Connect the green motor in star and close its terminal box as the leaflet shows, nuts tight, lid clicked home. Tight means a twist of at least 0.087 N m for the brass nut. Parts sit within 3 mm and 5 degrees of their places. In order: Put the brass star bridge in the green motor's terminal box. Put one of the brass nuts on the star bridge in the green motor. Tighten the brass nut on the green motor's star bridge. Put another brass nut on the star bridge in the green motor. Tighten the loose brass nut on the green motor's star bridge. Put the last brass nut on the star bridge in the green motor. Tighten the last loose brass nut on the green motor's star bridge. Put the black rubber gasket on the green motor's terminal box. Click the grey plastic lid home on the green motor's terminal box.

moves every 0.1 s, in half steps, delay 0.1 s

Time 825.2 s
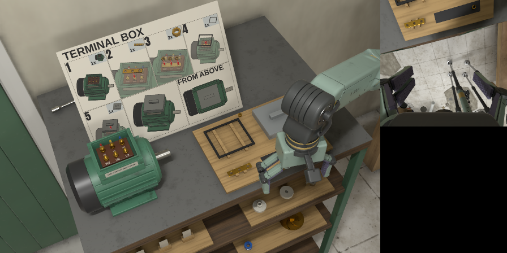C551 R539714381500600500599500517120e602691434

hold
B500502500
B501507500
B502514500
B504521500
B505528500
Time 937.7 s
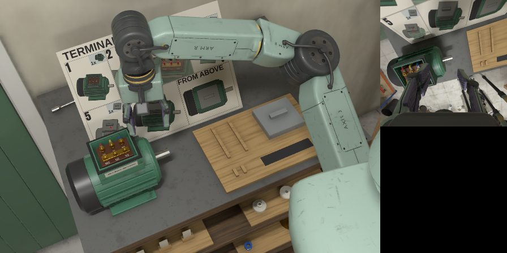C551 R467695413497600500600503503053e552666423

R584508537499536498500e586500512
R584516537499536498500e586504509
R585524539499536498500
R582528538499536498500
R581530537499536498500
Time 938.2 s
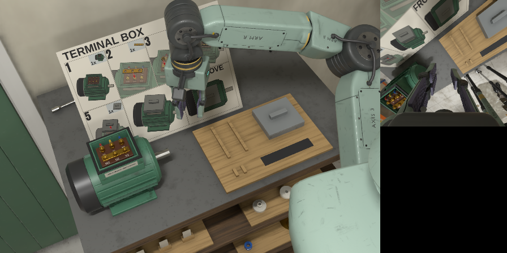C551 R489700423497600501595503470032e576668426

R581532537498536497500
R582534538498536497500
R584534537501538497500
R583532535502536499500
R581532537499536498500
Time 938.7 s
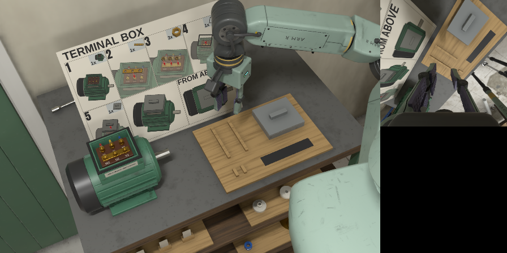C551 R511709433499600501580502440032e599672422

R582532538499536498500
R582532538499536498500
R581532537499536498500
R573532532499534498500
R565534531500532500500
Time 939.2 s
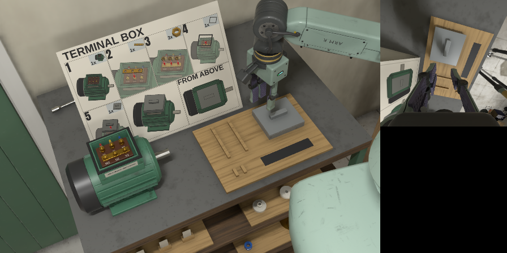C551 R533718443499600500555500416032e617677415

R545536520502526499500
R524536510501520497500
R508530504499514498500
R501520502500508500500
R500510500
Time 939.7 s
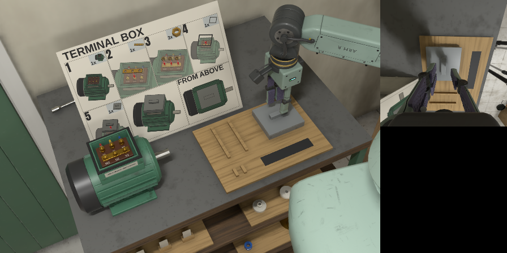C551 R540726446500600500540500408032e622680412

hold
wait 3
R500508500500502500492
R500520500
R502528499
R502532499
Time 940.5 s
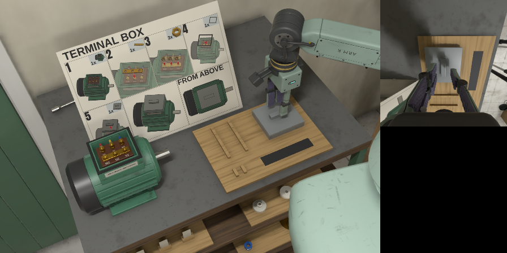C551 R540730446500600500539500408024e623682413

R500526500
R500520500
R500510500
hold
hold
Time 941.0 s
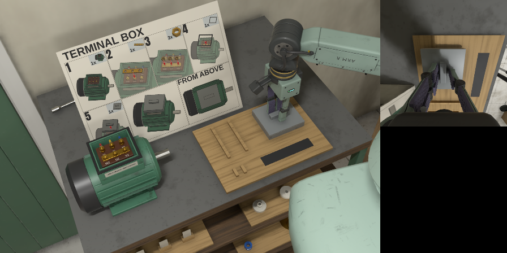C551 R540734446500600500539500408024e624684413

R500500500498500501476
hold
R500500500500500500500
hold
hold
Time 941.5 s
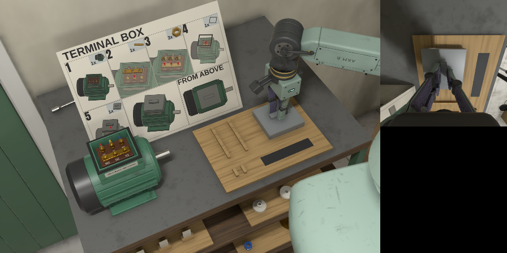C551 R540734446500600500539500408014e624684413

hold
hold
hold
R500498500
R500492500
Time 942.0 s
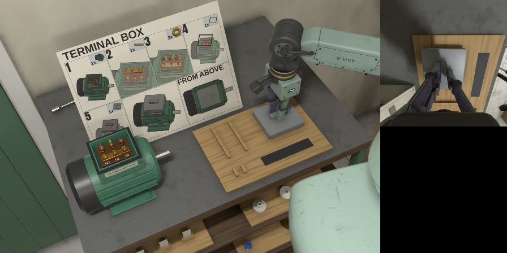C551 R540734446500600500539500408013e624684413

R500486500
R500478500
R500472500
R500476500
R500486500
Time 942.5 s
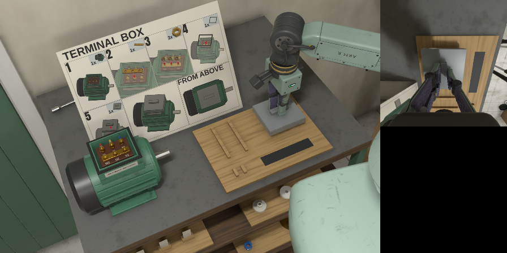C551 R540729446500600500539500408013e623682413

hold
R500498500
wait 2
R493492497
R485482493
R471466486
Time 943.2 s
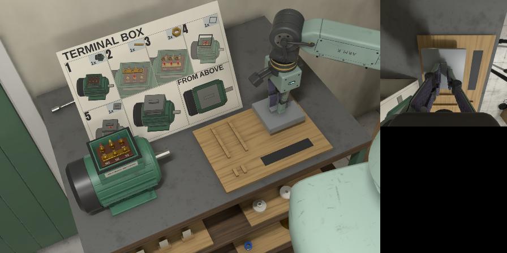C551 R538726445500600500539500408013e622680413

R458454481
R439448474
R426446466
R418450462e429470527
R415456461e423486533
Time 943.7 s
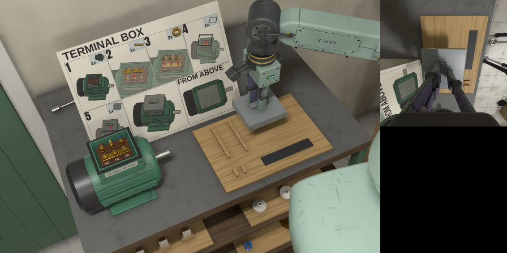C551 R522713437500600500539500408013e608671418

R412458461e420482528
R412458461e416476519
R412458461e412490524
R412458461500498500500e407492520
R412458461
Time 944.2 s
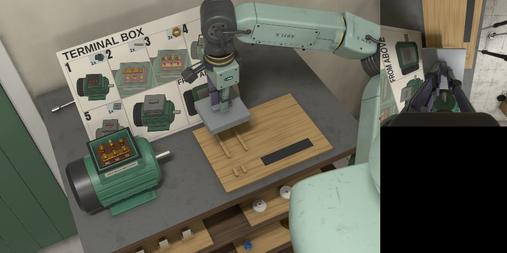C551 R498701427500600500540500408013e584667424

R415460461e407486503
R411460459e401498505
R411468462e405496495
R408476459e405486482
R408484459
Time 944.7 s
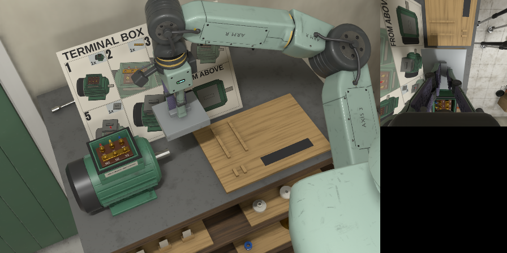C551 R471692414501600500540499408013e557664423

R410492460
R410500460
R408506459
R415508464
R428508469
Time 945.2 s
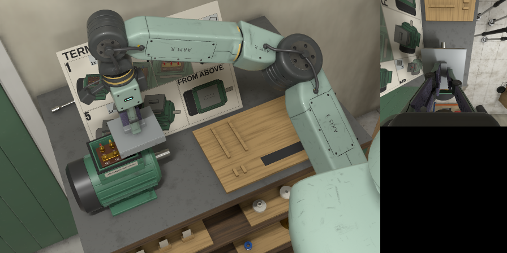C551 R450692405501600500540499408013e533663414

R445508477
R464506486
R477504491
hold
hold
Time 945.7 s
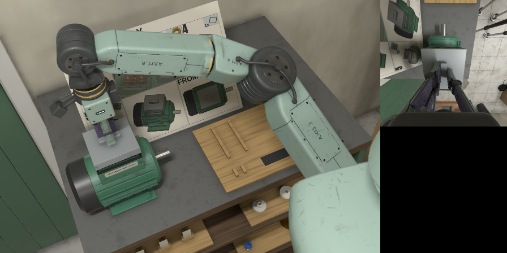C551 R440693401501600500540500408013e524664410

hold
hold
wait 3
R500504500
R500510500
R500512500
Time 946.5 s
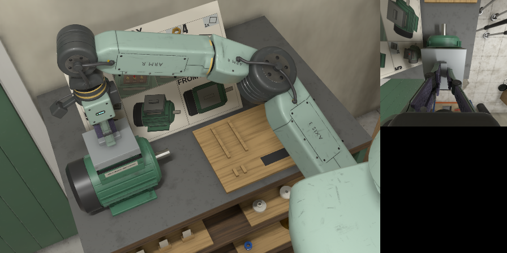C551 R441694401500600500540500408013e525665410

R500512500
R500510500
R500508500
R500506500
hold
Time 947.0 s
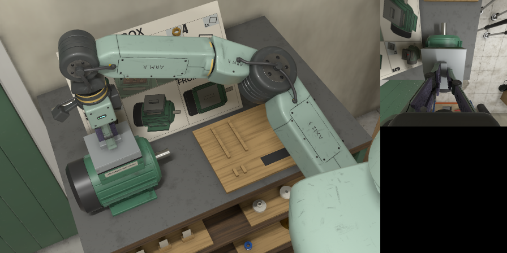C551 R441697401500600500540500408013e525665411

R500502500500498500500
hold
R500502500500500500500
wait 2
R500506500
R500508500
R498512501
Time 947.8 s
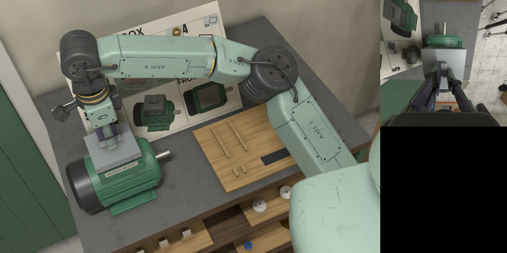C551 R441697401499600500540500408013e526665412

R498516501
R498520501
R498522501
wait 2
R498514501
R498506501
R498498501
